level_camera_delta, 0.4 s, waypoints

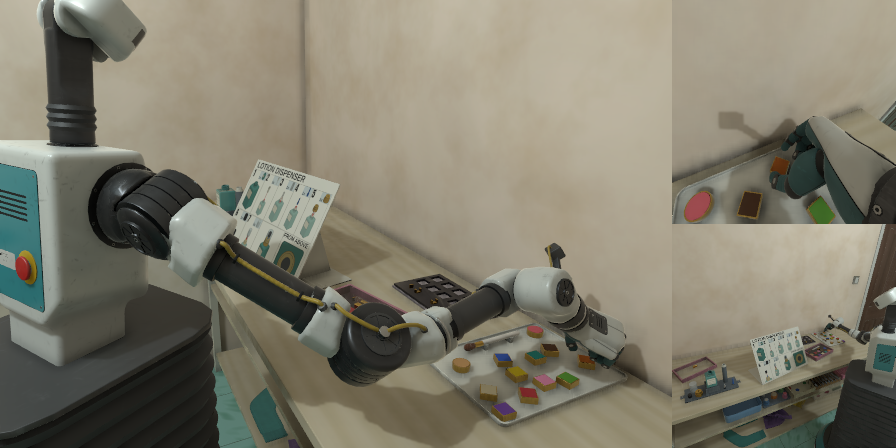R 471 492 801, 16 84 53, 95 0 -30, 22, tips 15 21 124, 15 73 125, 6 44 74, -10 40 66, -22 39 60. Base. Camera 534, 0 30 95, 100 -1 0

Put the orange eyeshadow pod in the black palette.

R501522499499503499501t500500500i500500500m500500500r500500500l501500500 B500500500
